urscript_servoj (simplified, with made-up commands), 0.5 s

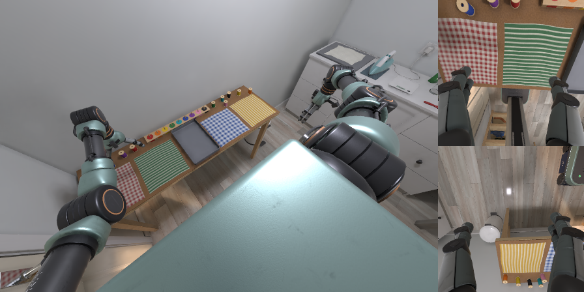R joints 1 73 35 79 -77 -144, 258 -813 202, 0 1 -100, 0 100 1, 126, tips 0 -75 146, 12 74 147, -12 74 147. L joints 50 -15 46 -10 -97 100, 634 91 206, 0 1 -100, 0 -100 -1, 126, tips 0 75 145, 12 -74 147, -12 -74 147. Torso joints 835. Base. Head -38 58. Camera 101 -49 803, 42 -32 -85, -61 -79 -1
right: servoj([0.0246, 1.2810, 0.6115, 1.3814, -1.3499, -2.5054])
right: rq_move(0)
right: set_thumb([0.000, -0.075, 0.146])
right: set_index([0.012, 0.074, 0.147])
right: set_middle([-0.012, 0.074, 0.147])
left: servoj([0.8711, -0.2579, 0.8107, -0.1666, -1.6991, 1.7488])
left: rq_move(0)
left: set_thumb([0.000, 0.075, 0.145])
left: set_index([0.012, -0.074, 0.147])
left: set_middle([-0.012, -0.074, 0.147])
set_torso([0.835])
set_base([0.000, 0.000, 0.0000])
set_head([-0.6562, 1.0083])

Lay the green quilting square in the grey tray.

right: servoj([0.0233, 1.2811, 0.6035, 1.3848, -1.3479, -2.5138])
left: servoj([0.8596, -0.2630, 0.8361, -0.1727, -1.7098, 1.7479])
set_base([-0.001, 0.000, -0.0070])
